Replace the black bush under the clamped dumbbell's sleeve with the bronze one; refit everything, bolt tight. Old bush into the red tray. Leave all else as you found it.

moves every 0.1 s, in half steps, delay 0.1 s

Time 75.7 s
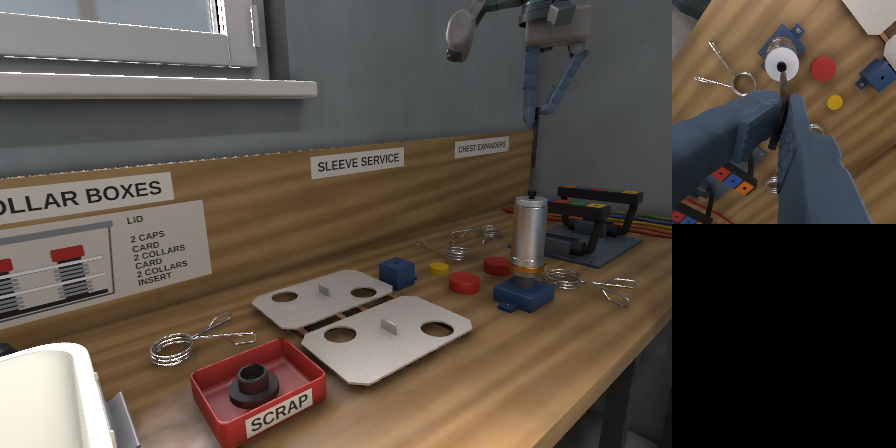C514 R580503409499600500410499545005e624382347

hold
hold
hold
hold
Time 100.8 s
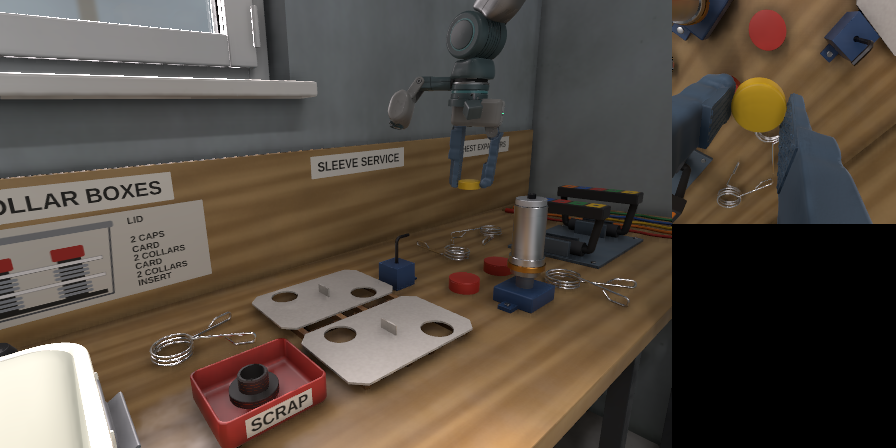C514 R560528430493600504412492547039e607398368

R561470416
R559484421
R552494431
R534510452
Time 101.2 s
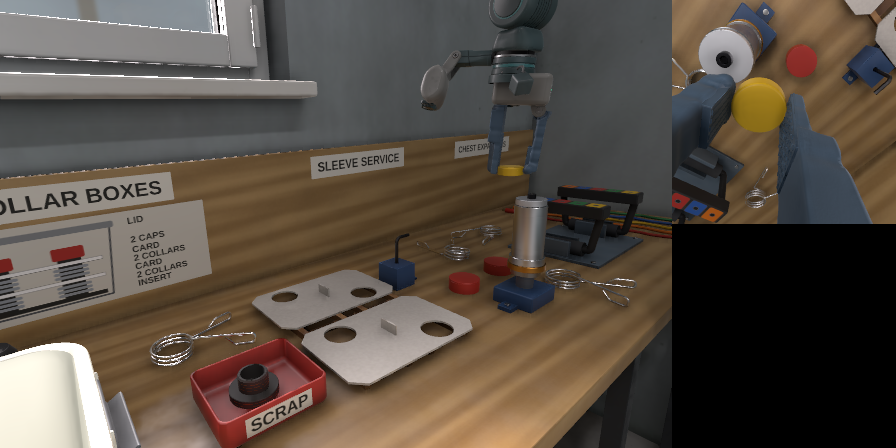C514 R573523412494600504412492547039e615389358

R517520474
R506518491
hold
hold
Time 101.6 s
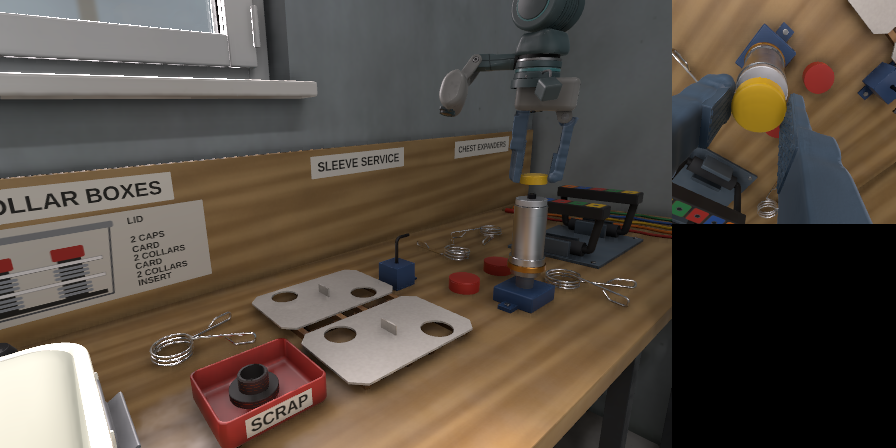C514 R575527409494600504412493547039e615389358

hold
R501512499
R500528500
R500530500
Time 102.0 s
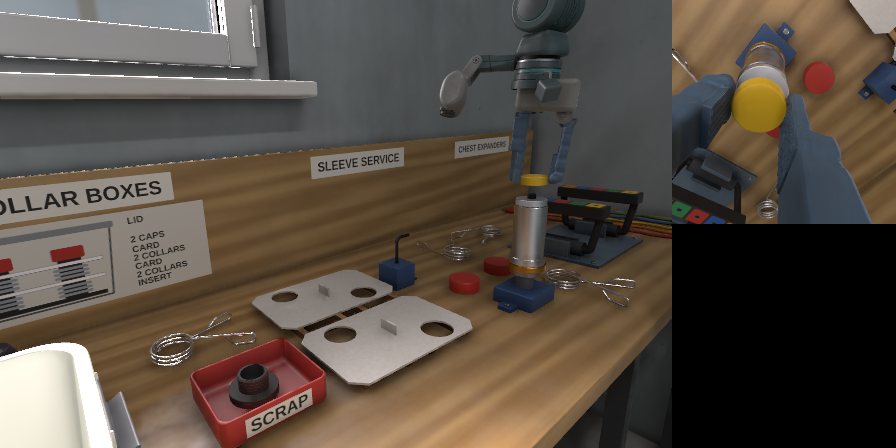C514 R576529409494600504412493547039e614390360

R501520499
R503512497
R503510497
R501514496
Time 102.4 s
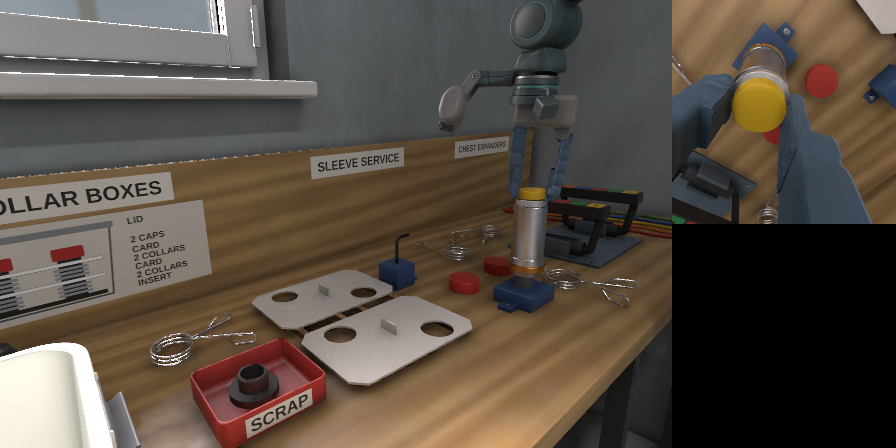C514 R575532409494600504412493547039e612392361

R501520496
R503522497
R503526497
R503528497
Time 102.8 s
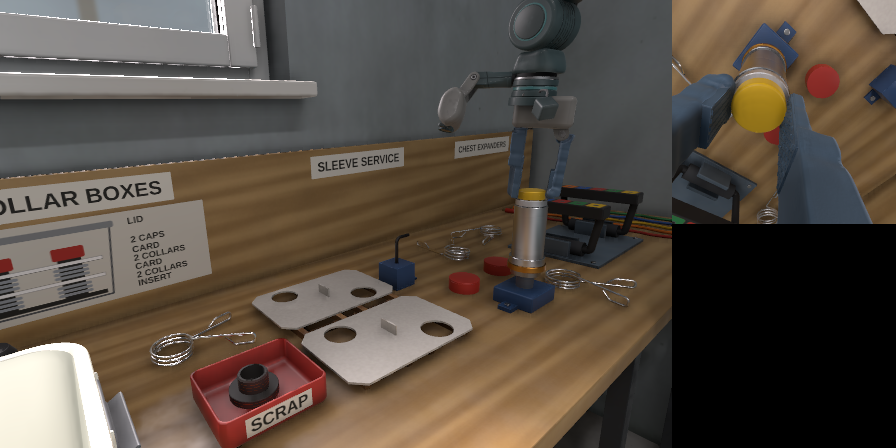C514 R575533409495600503412494547039e611392362

hold
hold
R503510497
R503498497500500503517
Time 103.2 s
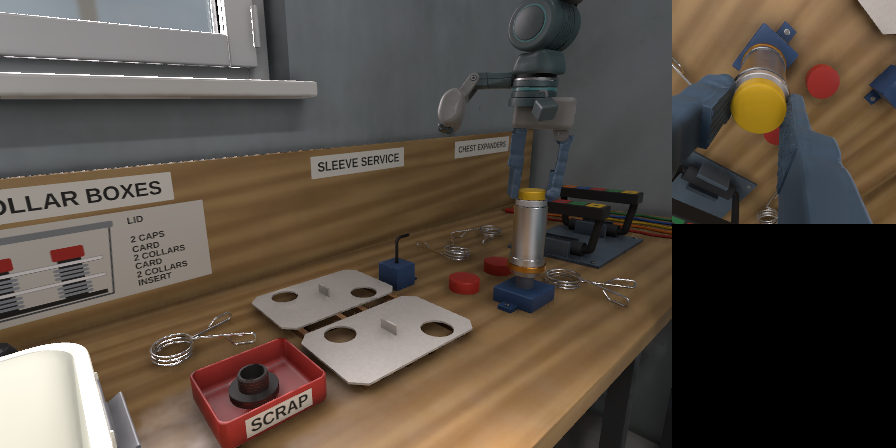C514 R575533409495600504412494547038e612392362

R503494497
hold
hold
hold
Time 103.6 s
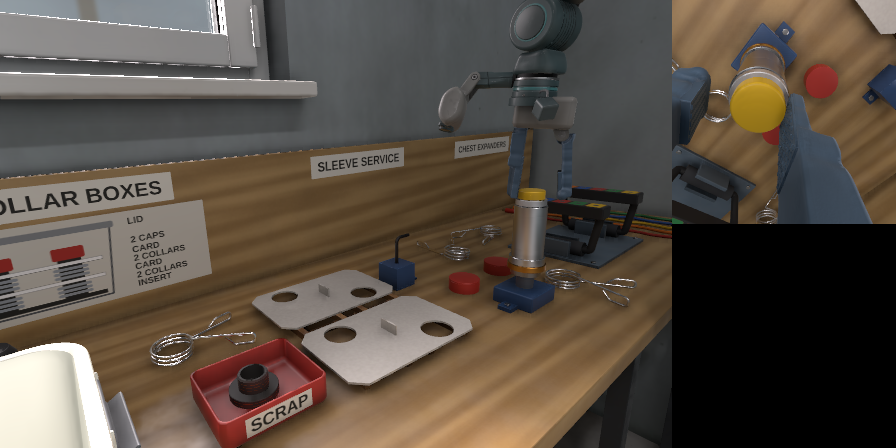C514 R575533409493600504412492547056e612392362

R500492497
R497484500500500500535
R497460500
R499436499
